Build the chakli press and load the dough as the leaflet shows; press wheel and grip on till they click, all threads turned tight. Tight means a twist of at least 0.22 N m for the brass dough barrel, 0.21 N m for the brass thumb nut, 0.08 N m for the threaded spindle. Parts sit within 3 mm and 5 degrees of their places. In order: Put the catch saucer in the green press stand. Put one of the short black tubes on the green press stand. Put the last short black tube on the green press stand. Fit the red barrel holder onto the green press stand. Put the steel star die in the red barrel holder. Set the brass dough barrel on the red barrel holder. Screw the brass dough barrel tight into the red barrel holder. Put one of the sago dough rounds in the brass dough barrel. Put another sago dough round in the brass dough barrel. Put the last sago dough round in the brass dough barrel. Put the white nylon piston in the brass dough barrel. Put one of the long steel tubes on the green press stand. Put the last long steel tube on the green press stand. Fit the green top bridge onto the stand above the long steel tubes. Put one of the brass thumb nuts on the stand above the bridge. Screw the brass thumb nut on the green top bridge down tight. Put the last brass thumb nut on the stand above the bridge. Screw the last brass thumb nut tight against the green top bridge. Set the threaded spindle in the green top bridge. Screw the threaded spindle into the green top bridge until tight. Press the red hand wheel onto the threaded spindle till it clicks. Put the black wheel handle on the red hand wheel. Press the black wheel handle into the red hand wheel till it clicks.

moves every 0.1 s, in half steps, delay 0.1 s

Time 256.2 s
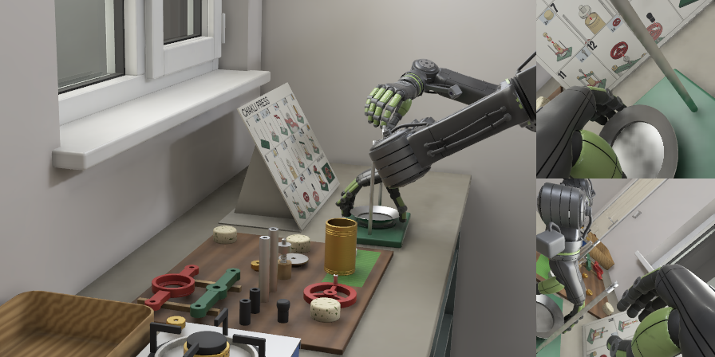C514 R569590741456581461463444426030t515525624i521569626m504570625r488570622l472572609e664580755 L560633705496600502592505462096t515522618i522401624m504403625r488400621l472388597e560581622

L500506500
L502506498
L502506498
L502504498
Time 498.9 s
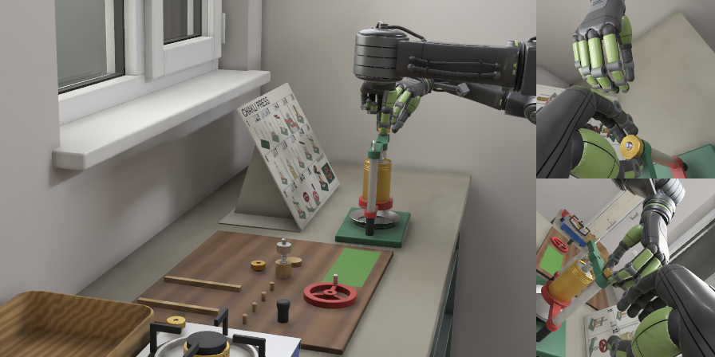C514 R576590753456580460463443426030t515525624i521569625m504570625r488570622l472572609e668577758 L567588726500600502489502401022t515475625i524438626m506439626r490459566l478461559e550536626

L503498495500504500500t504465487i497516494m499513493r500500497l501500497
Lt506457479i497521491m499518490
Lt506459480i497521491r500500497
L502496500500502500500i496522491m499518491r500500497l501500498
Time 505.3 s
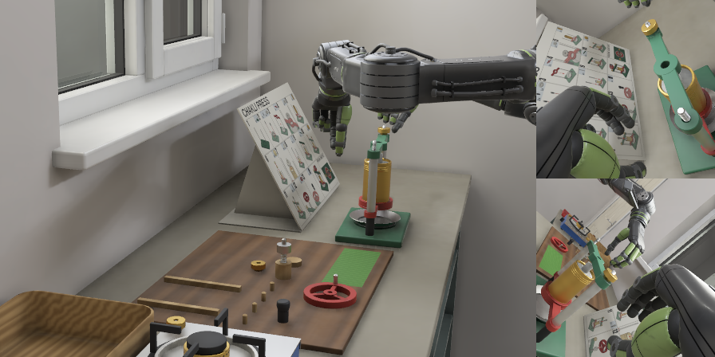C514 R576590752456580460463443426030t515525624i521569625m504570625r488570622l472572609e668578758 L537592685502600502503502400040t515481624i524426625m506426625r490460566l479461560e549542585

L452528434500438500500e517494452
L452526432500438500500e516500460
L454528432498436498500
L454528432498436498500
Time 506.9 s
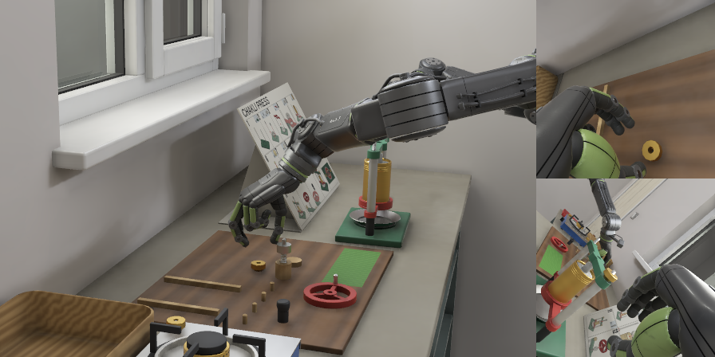C514 R576590752456580460463443426030t515525624i521569625m504570625r488570622l472572609e667577758 L499625632501600500599499517040t515481624i524426625m506426625r490460566l479461560e555550571

hold
hold
hold
L502498500
Re496508503 Le500510500
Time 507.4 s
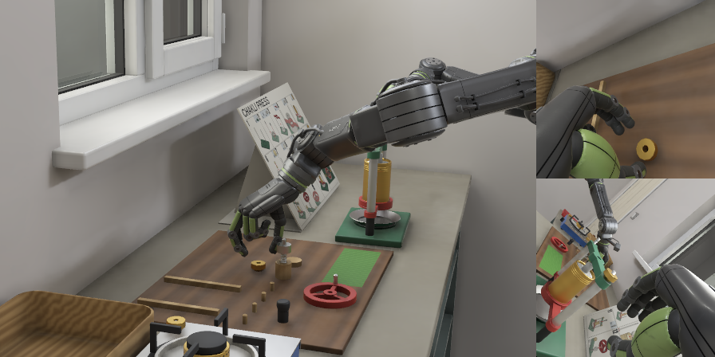C514 R576590752456580460463443426030t515525624i521569625m504570625r488570622l472572609e668577758 L499628632500600500598500518040t515481624i524426625m506426625r490460566l479461560e555551571

L503506504
L503514505
L504520507
L503528505
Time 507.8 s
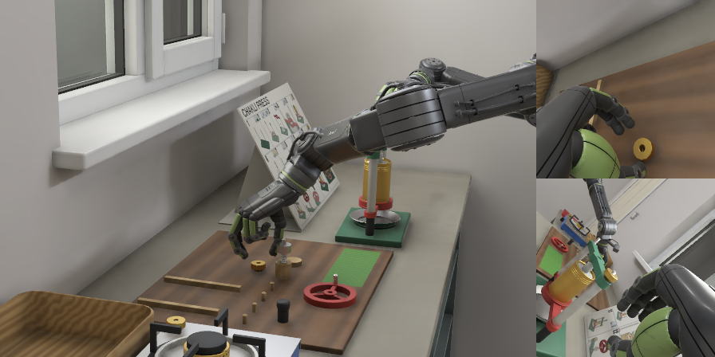C514 R576590752456580460463443426030t515525624i521569625m504570625r488570622l472572609e667579758 L499630633500600500598500518040t515481624i524426625m506426625r490460566l479461560e555553572

L503524504498500500500
L502516500
L502506500500500500500
hold
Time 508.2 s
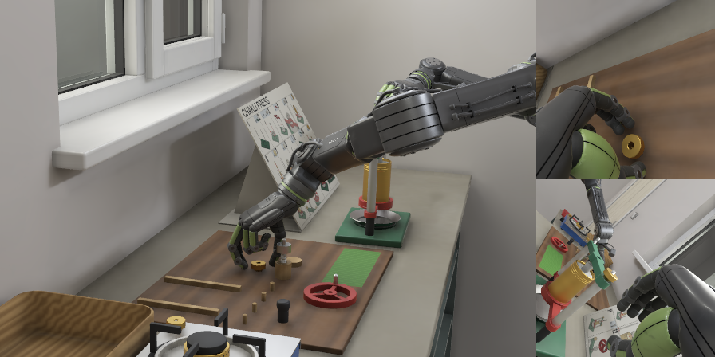C514 R576590752456580460463443426030t515525624i521569625m504570625r488570622l472572609e667579758 L499636633500600499598500518040t515481624i524426625m506426625r490460566l479461560e555556574

hold
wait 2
L502496502
L505496503
hold
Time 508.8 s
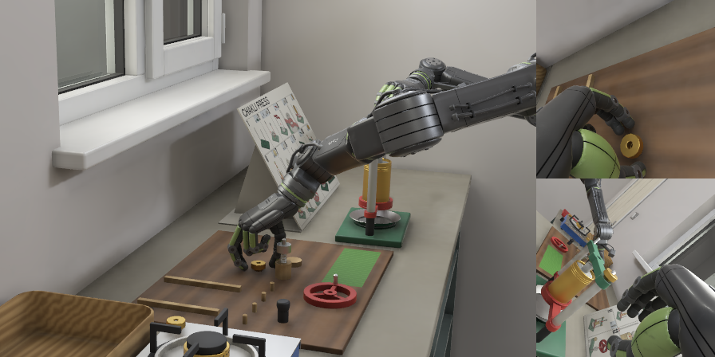C514 R576590752456580460463443426030t515525624i521569625m504570625r488570622l472572609e667579758 L499636634500600500598500518040t515481624i524426625m506426625r490460566l479461560e555556574

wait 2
Lt500495500i500505500m500504500
hold
Li500505500m500504500
Lt500496500i500505500m500504500
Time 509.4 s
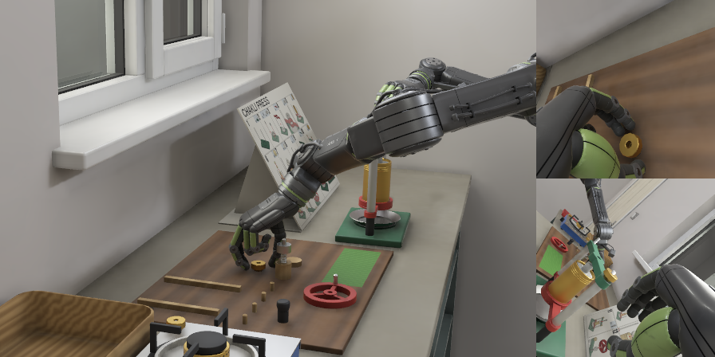C514 R576590752456580460463443426030t515525624i521569625m504570625r488570622l472572609e667579758 L499635634500600500598500518034t515477624i524429625m506428625r490460566l479461560e555556574

Li500505500m500504500
Lt500496500i500505500m500504500
Lt500496500i500506500m500504500
Lt500496500i500506500m500504500
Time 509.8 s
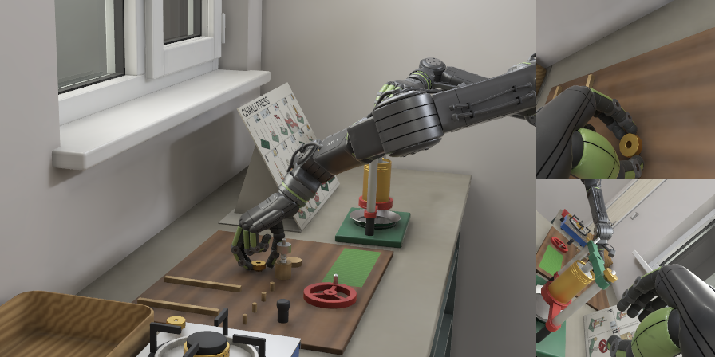C514 R576590752456580460463443426030t515525624i521569625m504570625r488570622l472572609e667579758 L499635634500600500598500518025t515474624i524435626m506433625r490460566l479461560e555556574

Lt500501500i500501500m500505500
Lt500497499i499502499m500501500
Lt500491498i499503499m500501499r500500499l500500499
Lt501488497i499505498m500502498r500500497l500500497
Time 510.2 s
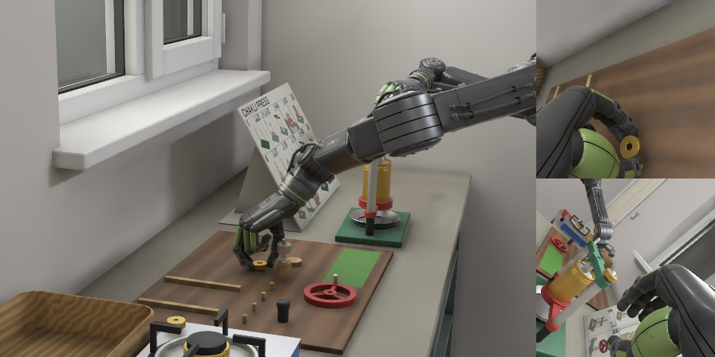C514 R576590752456580460463443426030t515525624i521569625m504570625r488570622l472572609e667579758 L499635634500600500598500518022t515474625i524438626m506436626r490460566l479461560e555556574

L502490500m500503498l501500497
L502478502i499506498m500505498r500500497
L510464508500498500500t501490498r500500497l501499498
L524454518500494500500l500500498
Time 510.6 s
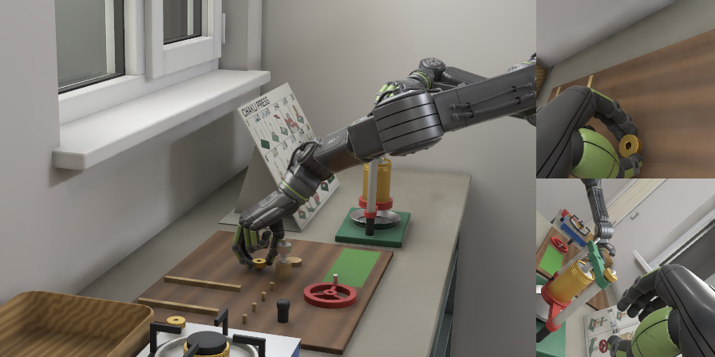C514 R576590752456580460463443426030t515525624i521569625m504570625r488570622l472572609e667579758 L499634634500600500598500517020t515471624i524438625m506435625r490460563l479461557e555555574

L541444532500490500500r500500497l500500498
L558438545500486500500t501489497r500499497l500500498e488484523
L570432555500484500500i499507498m499505498l500499498e483484538
L578426562500482500500r500499498l500499498e481488549
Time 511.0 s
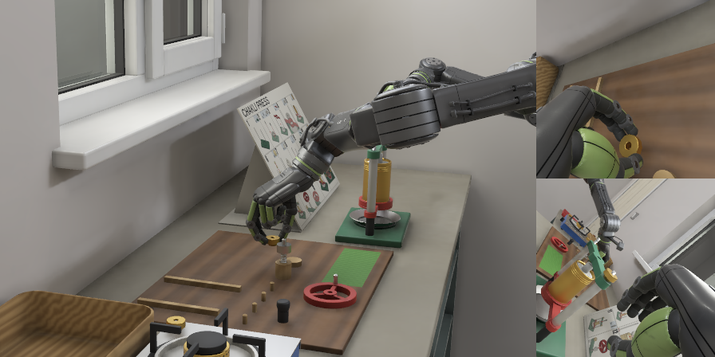C514 R576590752456580460463443426030t515525624i521569625m504570625r488570622l472572609e668578758 L507623640500600500597500524020t515471624i524438625m507435625r490460559l479460554e553552575

L581424565500480500500e480492561
L583422567500480500500e480490571
L583422567500480500500r500499499l500499499e480480584
L583422567500480498500e481454589
